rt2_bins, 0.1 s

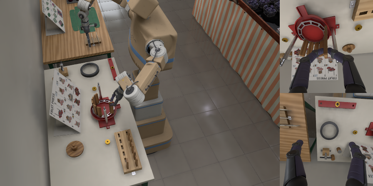R 380 -349 315, 0 0 -100, 0 100 0, 126, tips 0 -74 146, 0 74 147. L 332 246 202, 49 -8 -87, 16 99 -1, 4, tips 0 9 146, 0 -12 147. Base. Camera 456 1266 1537, -20 -61 -77, -96 29 1

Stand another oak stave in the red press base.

0 128 128 128 128 128 128 0 128 128 128 128 128 128 135 123 125 128 128 136 255 128 128 128 128 128 128 128 128 128
